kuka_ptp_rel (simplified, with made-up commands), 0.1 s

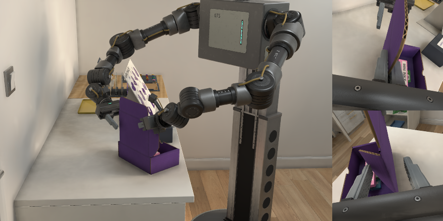R joints 66 33 -96 64 -25 45 43, 595 -128 153, -1 91 -42, 100 1 0, 56. L joints 59 22 -70 66 -47 26 36, 598 11 191, 0 -91 -42, -100 0 0, 3. Torso joints 862. Base. Camera 1522 1223 745, -62 -72 -31, -76 65 1

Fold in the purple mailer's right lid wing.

R: PTP_REL {A1 -0.18, A2 -0.40, A3 0.29, A4 0.40, A5 0.04, A6 -0.81, A7 0.23}
R: GRIP(56.1)
L: GRIP(0.4)
